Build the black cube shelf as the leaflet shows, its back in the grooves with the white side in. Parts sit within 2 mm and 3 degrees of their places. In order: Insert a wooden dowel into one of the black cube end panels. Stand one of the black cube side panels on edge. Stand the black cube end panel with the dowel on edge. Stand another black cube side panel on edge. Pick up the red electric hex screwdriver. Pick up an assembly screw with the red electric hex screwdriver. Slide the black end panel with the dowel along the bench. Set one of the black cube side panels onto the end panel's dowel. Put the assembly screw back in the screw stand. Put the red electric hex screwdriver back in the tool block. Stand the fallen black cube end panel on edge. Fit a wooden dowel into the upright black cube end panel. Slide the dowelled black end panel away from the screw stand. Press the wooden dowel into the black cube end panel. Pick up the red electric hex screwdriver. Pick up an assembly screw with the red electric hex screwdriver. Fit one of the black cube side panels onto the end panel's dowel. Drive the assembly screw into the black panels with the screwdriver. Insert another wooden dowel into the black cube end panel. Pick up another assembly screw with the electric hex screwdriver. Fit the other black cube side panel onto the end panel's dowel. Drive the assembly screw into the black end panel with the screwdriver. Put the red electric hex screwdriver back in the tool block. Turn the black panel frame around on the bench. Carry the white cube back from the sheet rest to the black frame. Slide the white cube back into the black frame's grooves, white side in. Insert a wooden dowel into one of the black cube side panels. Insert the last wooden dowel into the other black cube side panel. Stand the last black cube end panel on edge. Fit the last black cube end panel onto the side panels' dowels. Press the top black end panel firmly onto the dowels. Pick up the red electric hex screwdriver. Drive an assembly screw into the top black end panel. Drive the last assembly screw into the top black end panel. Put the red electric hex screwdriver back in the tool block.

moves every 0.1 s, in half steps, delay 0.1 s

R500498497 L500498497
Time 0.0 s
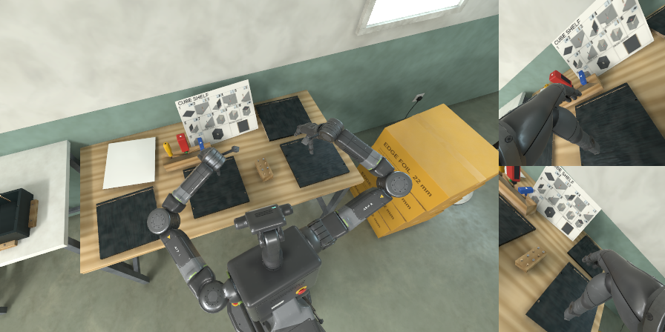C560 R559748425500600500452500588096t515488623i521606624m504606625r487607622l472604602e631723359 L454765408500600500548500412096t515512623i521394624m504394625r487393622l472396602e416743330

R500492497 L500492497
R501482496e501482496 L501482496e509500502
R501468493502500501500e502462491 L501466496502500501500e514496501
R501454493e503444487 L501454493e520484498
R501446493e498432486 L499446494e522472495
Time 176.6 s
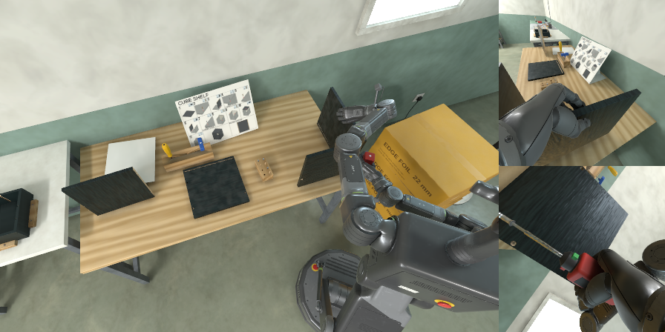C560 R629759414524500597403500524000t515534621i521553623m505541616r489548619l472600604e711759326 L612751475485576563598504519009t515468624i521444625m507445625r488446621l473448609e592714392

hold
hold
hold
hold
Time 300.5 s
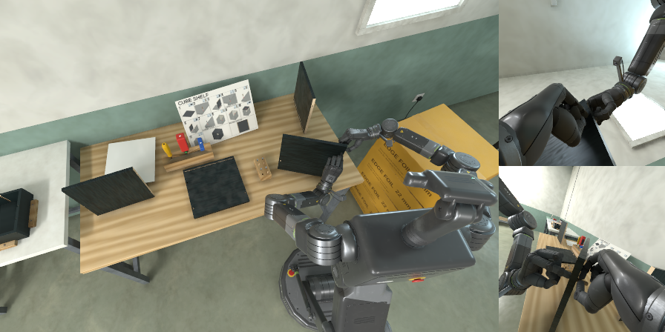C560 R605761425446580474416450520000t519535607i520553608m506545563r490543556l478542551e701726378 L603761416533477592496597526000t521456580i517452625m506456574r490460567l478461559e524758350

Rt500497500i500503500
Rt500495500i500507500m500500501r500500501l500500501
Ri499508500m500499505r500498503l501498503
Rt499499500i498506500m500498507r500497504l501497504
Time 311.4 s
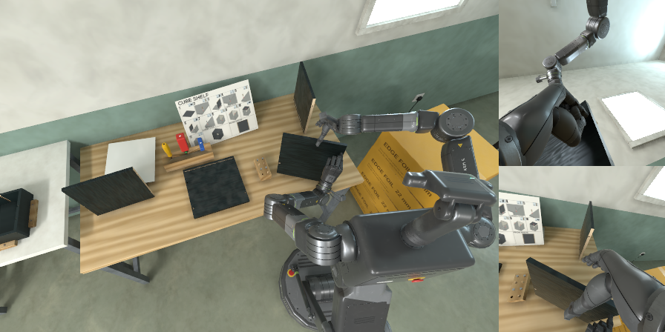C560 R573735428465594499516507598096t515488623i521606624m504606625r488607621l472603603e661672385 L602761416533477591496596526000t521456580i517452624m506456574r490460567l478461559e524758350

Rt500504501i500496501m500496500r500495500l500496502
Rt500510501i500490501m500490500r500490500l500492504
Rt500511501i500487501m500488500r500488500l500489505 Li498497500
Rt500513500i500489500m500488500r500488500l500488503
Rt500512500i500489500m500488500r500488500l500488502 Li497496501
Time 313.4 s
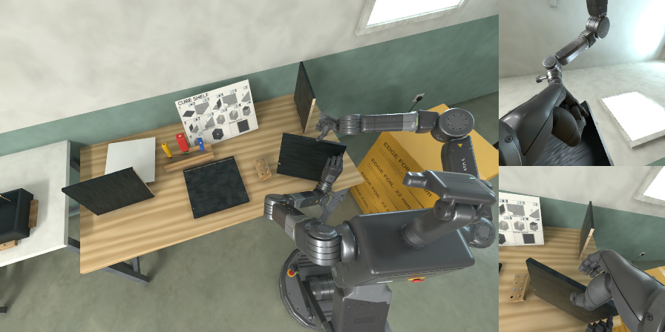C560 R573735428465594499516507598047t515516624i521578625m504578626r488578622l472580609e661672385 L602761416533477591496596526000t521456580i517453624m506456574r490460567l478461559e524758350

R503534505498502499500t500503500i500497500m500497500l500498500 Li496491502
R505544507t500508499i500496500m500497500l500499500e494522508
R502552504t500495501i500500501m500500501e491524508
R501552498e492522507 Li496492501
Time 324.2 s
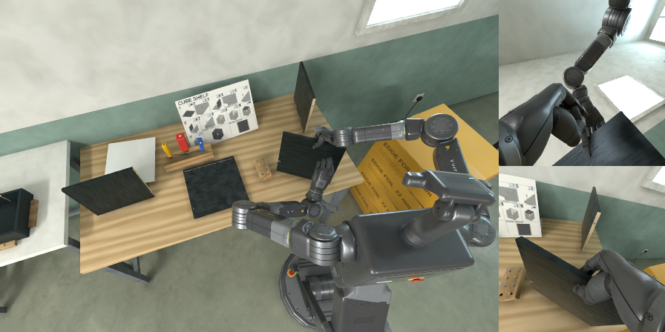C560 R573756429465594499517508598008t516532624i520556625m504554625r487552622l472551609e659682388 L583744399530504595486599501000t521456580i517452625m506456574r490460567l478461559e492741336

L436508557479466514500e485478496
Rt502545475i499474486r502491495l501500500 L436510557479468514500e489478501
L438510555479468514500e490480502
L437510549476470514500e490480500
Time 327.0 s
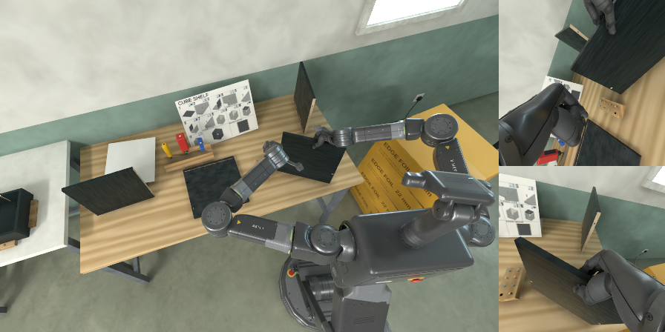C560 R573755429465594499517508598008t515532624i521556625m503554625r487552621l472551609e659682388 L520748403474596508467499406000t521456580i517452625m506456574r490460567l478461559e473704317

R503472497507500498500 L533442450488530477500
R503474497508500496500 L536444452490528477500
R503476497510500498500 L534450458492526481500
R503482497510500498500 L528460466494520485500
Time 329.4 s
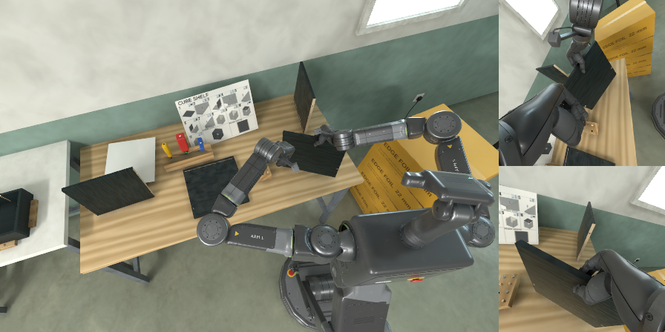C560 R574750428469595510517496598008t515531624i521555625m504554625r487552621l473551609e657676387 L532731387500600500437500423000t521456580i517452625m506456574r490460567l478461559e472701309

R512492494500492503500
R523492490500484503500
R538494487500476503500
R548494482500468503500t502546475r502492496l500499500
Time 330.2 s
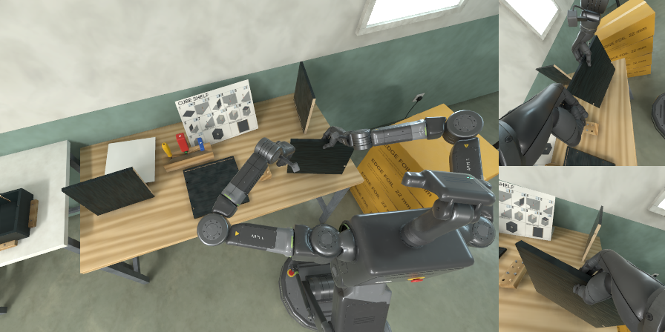C560 R583750425465594502494496600008t515531624i521555625m504554625r488552621l472551609e675676386 L533731387500600500437500423000t521456580i517452625m506456574r490460567l478461559e472701309

R548494479499464504500e563496482
R548496482499466504500e558492480
R542494483499470504500r501493497l501500500e546492481
R534494486500476503500e531490484
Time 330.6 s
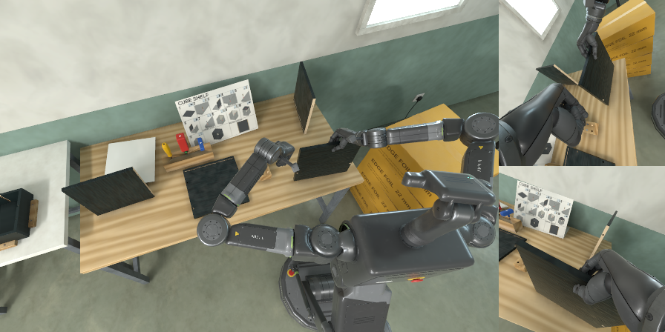C560 R591750421464593493470496595008t515531624i521555625m504554625r488552621l472551609e689676383 L532731387500600500437500423000t521456580i517452625m506456574r490460567l478461559e472700308

R520492491e516490490
Re504492495
Rl501498499
hold
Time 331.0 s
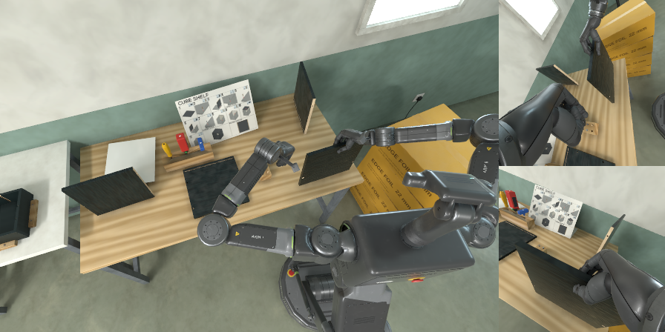C560 R597750419464593488458495591008t515531624i521555625m504554625r488552621l473551609e693675381 L532731387500600500437500423000t521456580i517452625m506456574r490460567l478461559e472700308

hold
hold
hold
hold
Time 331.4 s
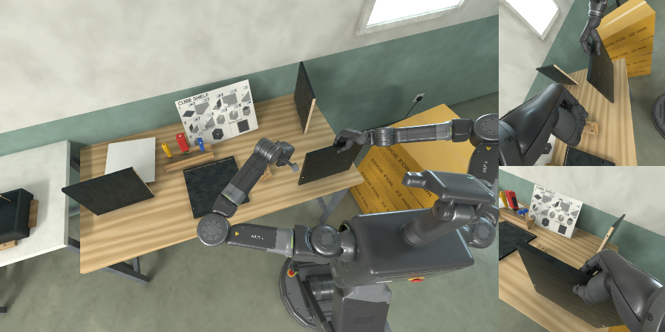C560 R596750419464593488458495591008t515531624i521555625m504554625r488552621l473550609e693675381 L532731387500600500437500423000t521456580i517452625m506456574r490460567l478461559e472700308

hold
hold
R503500497499498502500
R504508498497498503500
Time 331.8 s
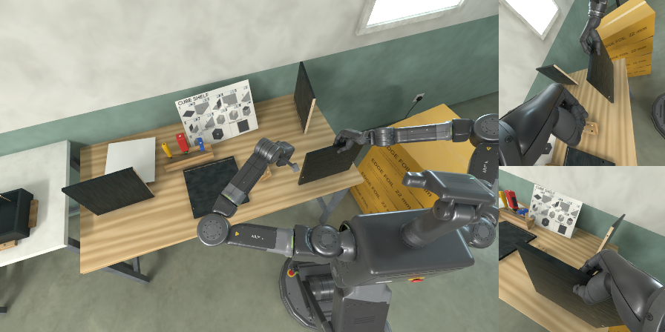C560 R596750419464593488458495591008t515531624i521555625m504554625r488552621l473550609e693675381 L532731387500600500437500423000t521456580i517452625m506456574r490460567l478461559e472700308

R504514498
R504514498
R503510497499500502500
R504508498t503546475l500499500
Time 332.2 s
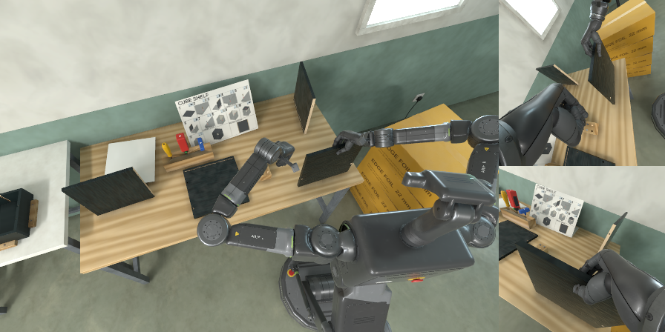C560 R596753419463592487457496590008t515531624i521555625m504554625r488552621l473550609e693677382 L532731387500600500437500423000t521456580i517452625m506456574r490460567l478461559e472700308

hold
hold
hold
hold
hold
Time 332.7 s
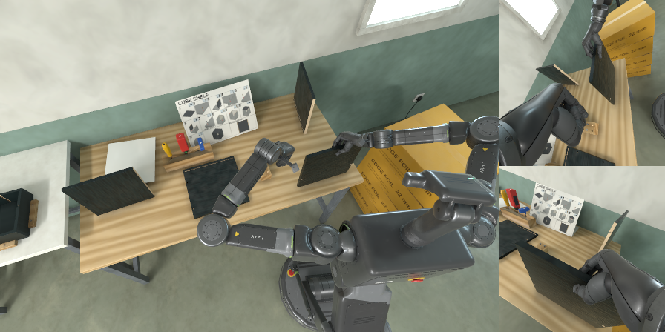C560 R596755419463592487457496590008t515531624i521555625m504554625r488552621l473550609e694679382 L532731387500600500437500423000t521456580i517452625m506456574r490460567l478461559e472700308

hold
hold
R503496497
R504492498
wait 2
R501494498
Rt503545476i498475487m500489495r500494497
R501498496t500523492i499487495m500495498r500497499
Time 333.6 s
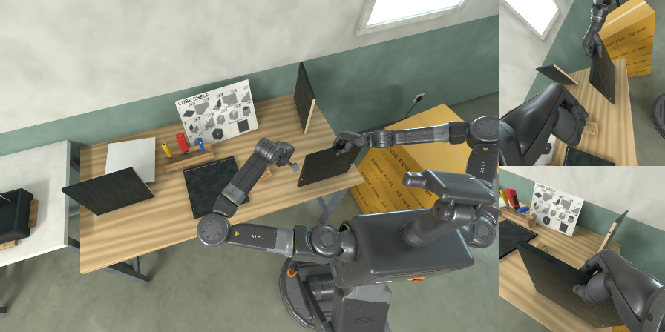C560 R597755419463592487457496590008t515531624i521555625m504554625r488552621l473550609e694679382 L532731387500600500437500423000t521456580i517452625m506456574r490460567l478461559e472700308

Rt500499500i500501500m501500500r501500500l500501500
R503498497m501501500r500501500
Rt500499500i500502500m500502500r500502500l500502500
Rt500500499i500502500m500502500r500503500l500503500
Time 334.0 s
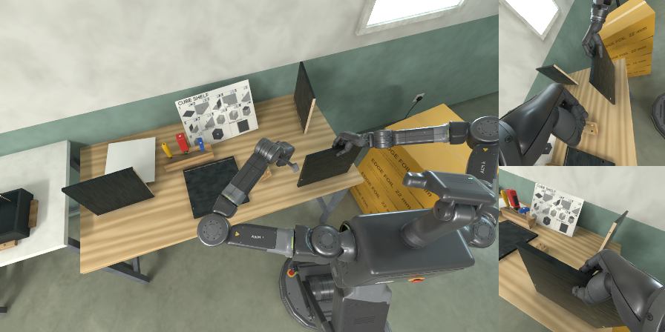C560 R597755419462592487457496590013t515528625i521557626m504555626r488553621l473551609e694679382 L532731387500600500437500423000t521456580i517452625m506456574r490460567l478461559e472700308

Rt500498500i500503500m500503500r501504500l500504500
Rt500495500i500508500m500510500r500512500l499511500
Rt500491500i500513500m500515500r500511500l499516501
Rt500492500i500513500m500514500r499514500l499516501
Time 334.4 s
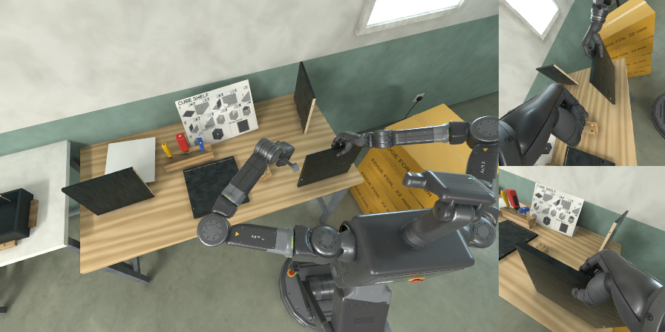C560 R596755419463592486457496590020t515526625i521561626m504560626r489559621l473557609e694679382 L532731387500600500437500423000t521456580i517452625m506456574r490460567l478461559e472700308

Rt500496500r499511500l500511500
Rl500508499
hold
hold
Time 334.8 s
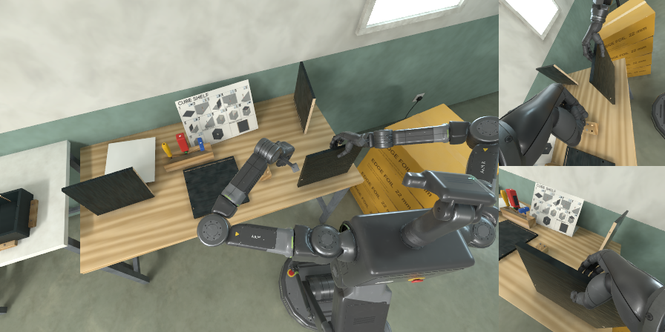C560 R597755419463592486457496590040t515519625i521574626m504574626r487574621l472574609e694679382 L532731387500600500437500423000t521456580i517452625m506456574r490460567l478461559e472700308

hold
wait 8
R503474497
R503448497
R503414497500500503500e500436474
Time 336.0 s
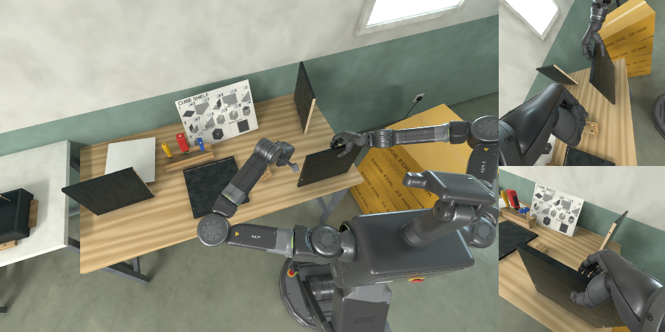C560 R597753419462592486457496590040t515519625i521574626m504574626r487575621l472577609e694678382 L532731387500600500437500423000t521456580i517452625m506456574r490460567l478461559e472700308

R507406498499500504500e508434468
R532430508493502515500e541474469
R562468519488504524500e580536474
R595496533485506531500
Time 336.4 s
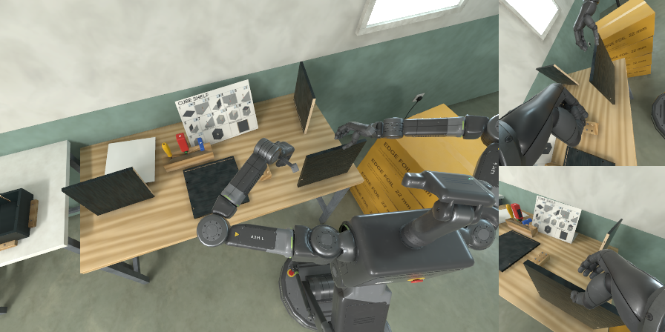C560 R599738420457589485458496591040t515519625i521574626m504574626r487575621l472577609e696668376 L532731387501600500437500423000t521456580i517452625m506456574r490460567l478461559e472701309

R612502539485506531500
R617504543486506530500
R617504540487506528500
R615506539487506528500
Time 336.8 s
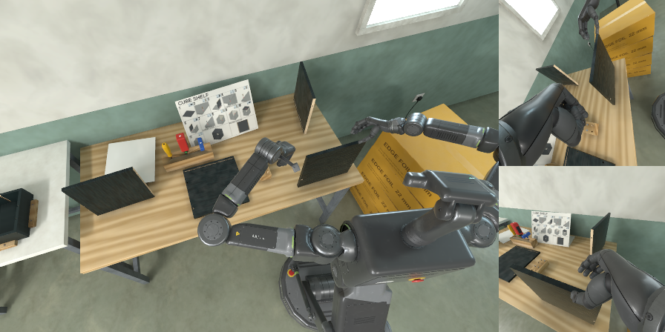C560 R619738427439577479463497593040t515519625i521574626m504574626r487575621l472577609e717684369 L533731387500600500437500423000t521456580i517452625m506456574r490460567l478461559e472700309

R609516537487506528500
R585548528487504526500
R556580520490504522500e511574483
R527586509493502515500e499562494
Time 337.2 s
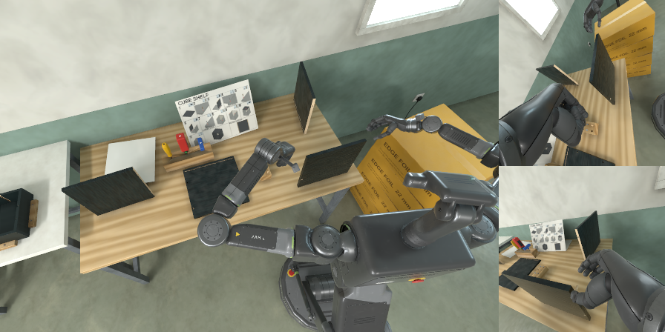C560 R638743434426563475467499594040t515519625i521574626m504574626r487575621l472577609e727703361 L533731387500600500437500423000t521456580i517452625m506456574r490460567l478461559e472700308

R507570503495502509500e494544501
R498540499e495522503
hold
hold
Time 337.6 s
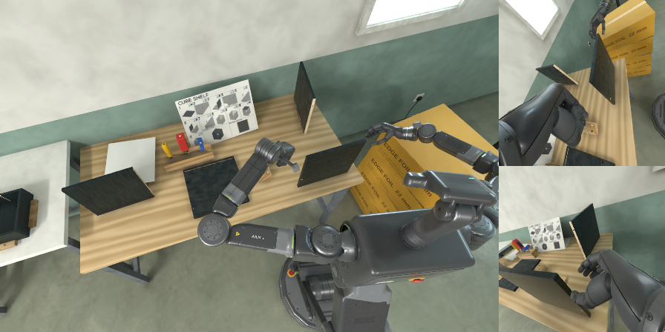C560 R640755435422557474468500595040t515519625i521574626m504574626r487575621l472577609e727712361 L533731387500600500437500423000t521456580i517452625m506456574r490460567l478461559e472701308

hold
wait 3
R497498500
hold
hold
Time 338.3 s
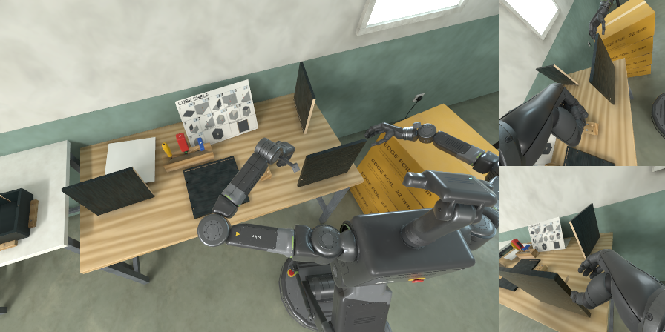C560 R639755435422558474468500595040t515519625i521574626m504574626r487575621l472577609e727712361 L533731387500600500437500423000t521456580i517452625m506456574r490460567l478461559e472700308

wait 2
Rt500497501i500505501m500496498r500499500
Rt500488502i498515502m500483487r501488495l501494499
Rt500477500i496524500m501473469r501473479l505474490
Rt500475498i495524497m502478461r502469459l507465473
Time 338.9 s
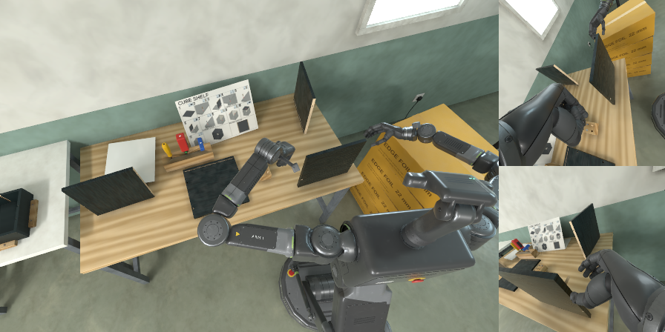C560 R639755435422558474468500595042t515517625i521578626m504571624r487574621l472576609e726712361 L533731387500600500437500423000t521456580i517452625m506456574r490460567l478461559e472700308

Rt500481497i496515496m502489469r502480458l505472459
Rm501497484r501493472l502490464
Rm500498493l500498482
Rm500500495
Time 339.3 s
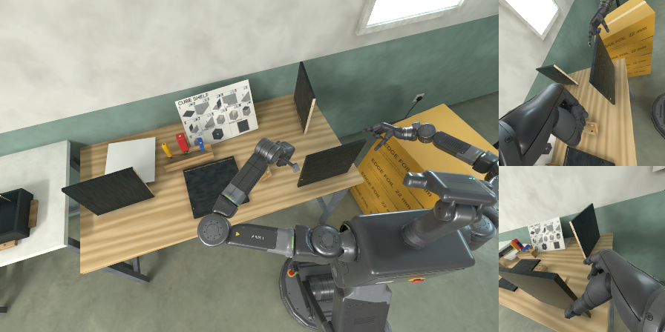C560 R639755435422558474468500595069t515490624i515603625m506544581r490540576l479538573e726712361 L533731387500600500437500423000t521456580i517452625m506456574r490460567l478461559e472700308

Rr500500498l500500498
Rr500500498l501500498
hold
Rr500500498l500501499
Rt500508501i500498500r500501498l500501499
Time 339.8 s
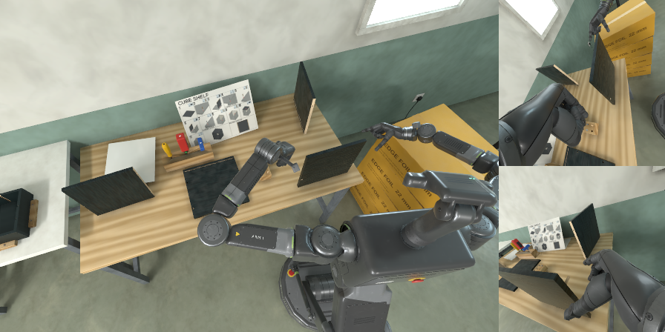C560 R639755435422558474468500595070t515488623i515601625m506544575r490539568l479538561e726712361 L533731387500600500437500423000t521456580i517452625m506456574r490460567l478461559e472700308

Rt500514501i500492500
Rt500516501i500490500
Rt500514500
Rt500507500i500492499
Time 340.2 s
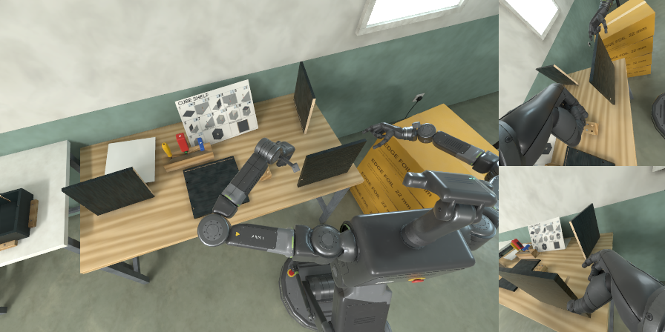C560 R639755435422558474468500595050t515503624i515591626m506544575r490540566l479539560e726712361 L533731387500600500437500423000t521456580i517452625m506456574r490460567l478461559e472700308

Rt500505500i500496500
Ri500495500
Rt500508500i500494500m500500499l500500499
Rt500501500i500498500l500499500
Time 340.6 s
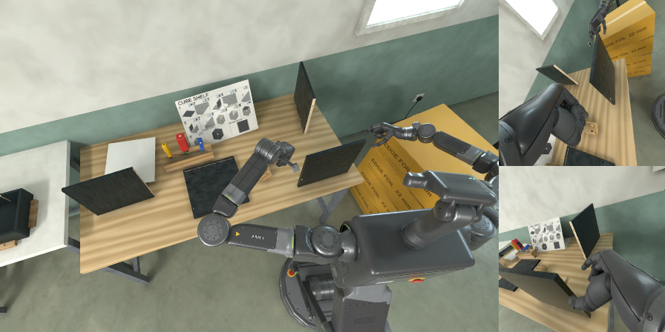C560 R639755435422558474468500595040t515509624i515585625m506544575r490540566l479539560e726712361 L533731387500600500437500423000t521456580i517452625m506456574r490460567l478461559e472700308

Rl500499500
Rl500500501
Rm500500501l500501500
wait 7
R494502495
R485508493
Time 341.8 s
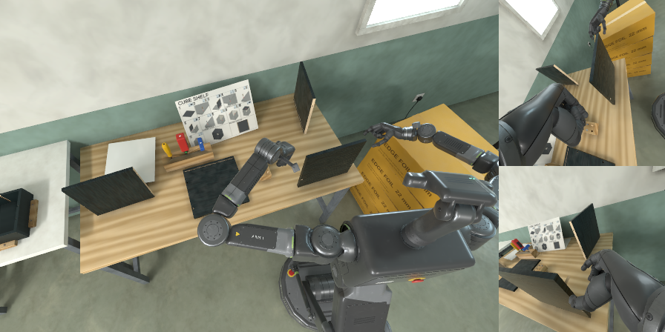C560 R639755435422558474468500595038t515510624i515583625m506544575r490540566l478539560e726712361 L533731387500600500437500423000t521456580i517452625m506456574r490460567l478461559e472700308

R473516489500500503500
R466518485
R463514485
R467508486
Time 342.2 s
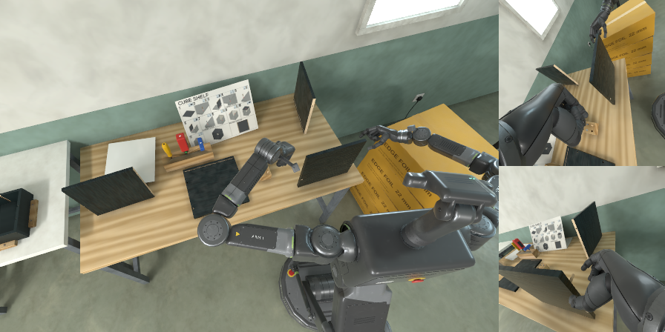C560 R634758433422557474468499595038t515510624i515583625m506544575r490540566l478539560e725714362 L533731387500600500437500423000t521456580i517452625m506456574r490460567l478461559e472700308

R475506490
R481504492
hold
hold
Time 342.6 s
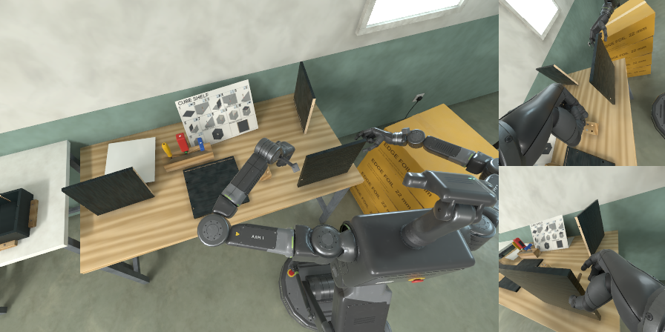C560 R629760431422557474468499595038t515510624i515583625m506544575r490540566l478539560e724714363 L533731387500600500437500423000t521456580i517452625m506456574r490460567l478461559e472700308

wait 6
Rt500503500i500498500
Rt500505500i500495500
Rt500505500
Rt500504500i500495500
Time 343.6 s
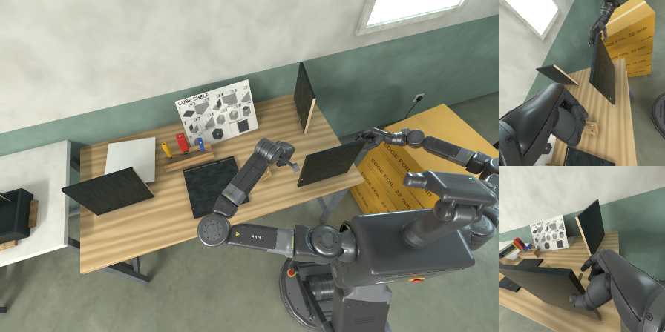C560 R629760431422557474468499595033t515514624i515580625m506544575r490540566l478539560e724714364 L533731387500600500437500423000t521456580i517452625m506456574r490460567l478461559e472700308

Rt500504500i500495500
Ri500495500
Rt500504500i500495500
Rt500504500i500495500
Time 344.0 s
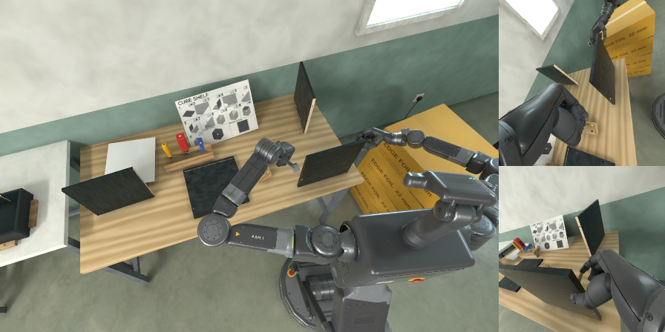C560 R629760431422557474468499595026t515518624i515574626m506544575r490540566l478539560e724714364 L533731387500600500437500423000t521456580i517452625m506456574r490460567l478461559e472700308

Rt500504500i500495500
Rt500501500i500497499
Rt500510498i501489497m500500498r500501498l501500499
Rt501520495i502480494m500500497r500500497l501500497
Rt502528492i503473492m500500497r500500497
Ri504474492m500500497r500500497l501500497
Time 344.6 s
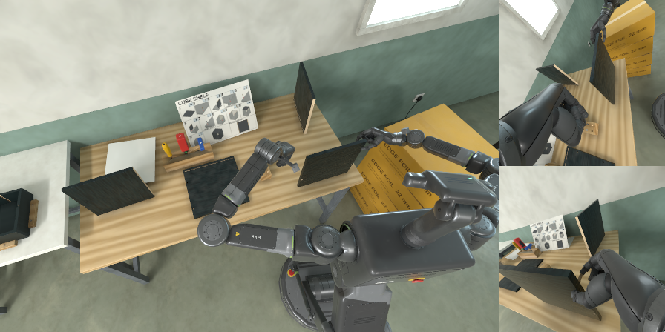C560 R629760431422557474468499595021t515521624i515570625m506544573r490540564l479539558e724714364 L533731387500600500437500423000t521456580i517452625m506456574r490460567l478461559e472700308

R501498498t503528492i505474491m500500497r500500497
Rm500500497r500500497l500500498
Ri503474491m500500497r500500497l500500498
R498496499500500500500m500500497r500501497l500500498
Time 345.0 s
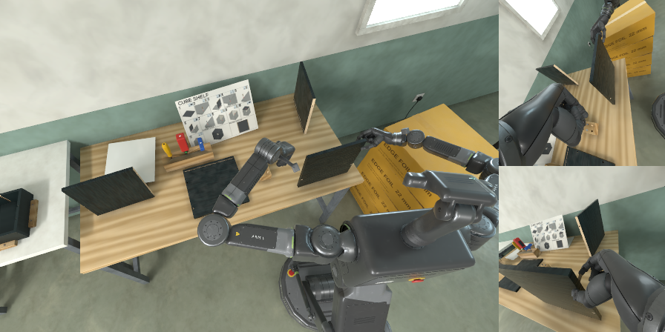C560 R629760431422557474469499595018t516523624i517568625m506544568r490540560l479540555e724714364 L533731387500600500437500423000t521456580i517452625m506456574r490460567l478461559e472700308

Rm500500497l500501498
Rm500500497r500501498l500501498
R500498497m500500497r500501498
Rm500501498l500501499
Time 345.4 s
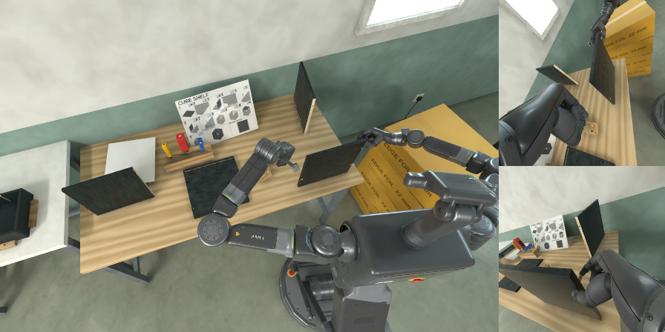C560 R629760431422557474469500595018t515523624i515568625m507544565r490541557l478541552e724714364 L533731387500600500437500423000t521456580i517452625m506456574r490460567l478461559e472700308

Rr499501499l500501499
Rr499502499
hold
hold
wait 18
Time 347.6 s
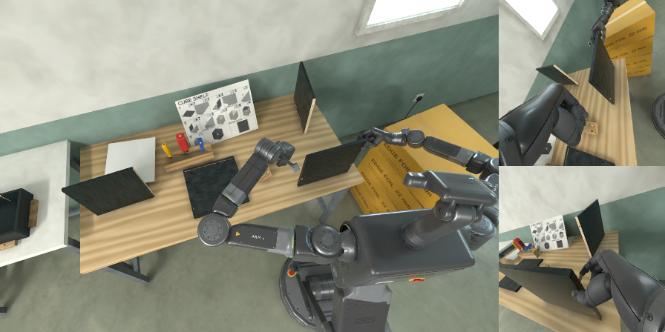C560 R629760431422557474469499595018t515523624i515568625m507545563r490543556l478542551e724714364 L533731387500600500437500423000t521456580i517452625m506456574r490460567l478461559e472700308

hold
hold
hold
hold
hold
hold
hold
hold
hold
hold
hold
Rt503527491
hold
hold
hold
Rt503526492
hold
hold
hold
hold
hold
hold
hold
hold
hold
hold
hold
hold
hold
hold
hold
hold
hold
hold
hold
hold
hold
hold
hold
hold
hold
hold
hold
hold
hold
hold
hold
hold
hold
hold
hold
hold
hold
hold
hold
Rt502526491
hold
hold
Rt503526492
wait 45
Rt502514497i502487497
Rt501500500i500499500
Rt500499500i500501500
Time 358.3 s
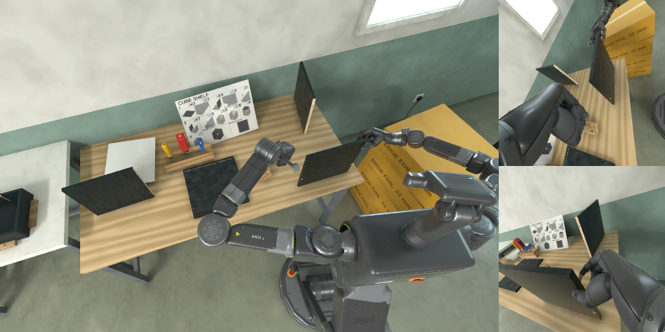C560 R629760431422557474469499595018t515524624i515569625m507545563r490543556l478542551e724714364 L533731387500600500437500423000t521456580i517452625m506456574r490460567l478461559e472700308

Rt500499500i500501500
Rt500499500i500502500
Rt500498500i500502500
Rt500492500i500509500m500499504r500498504l500499503
Rt500491500i500510500m500498507r500499504
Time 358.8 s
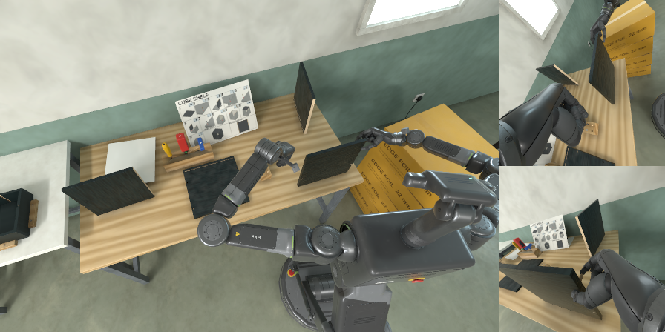C560 R629760431422557474468499595023t514521624i514573625m507545563r490543556l478542551e724714364 L532731387500600500437500423000t521456580i517452625m506456574r490460567l478461559e472700308

Ri501507500m500498507r500498507l501498506
Rm500500506l501499503
Rt501499500m500501504r500501503l500500503
Rr500500502l500500502
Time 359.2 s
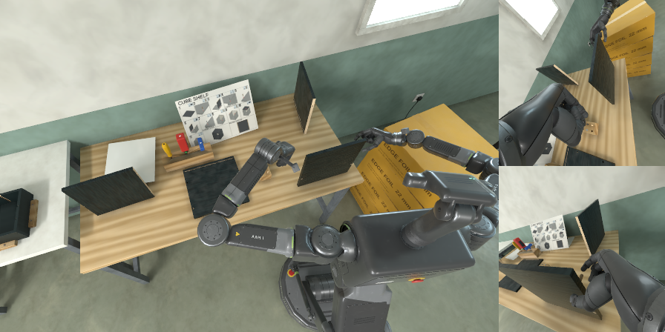C560 R629760431422557474469499595035t514513624i515581625m507543572r490540563l478540557e724714364 L533731387500600500437500423000t521456580i517452625m506456574r490460567l478461559e472700308

Rm500500502r500500502l501499502
Rl501500501
Rr500499501l501500501
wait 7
R523488506
R544474512
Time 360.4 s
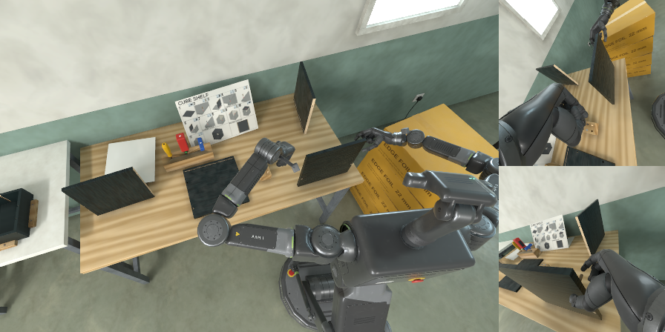C560 R629760431422557474468500595035t515512624i515581625m507543574r490540566l479539559e724714364 L533731387500600500437500423000t521456580i517452625m506456574r490460567l478461559e472700308

R560444518
R554416516e520456485
R535390510505500497500
R509384505509498492500
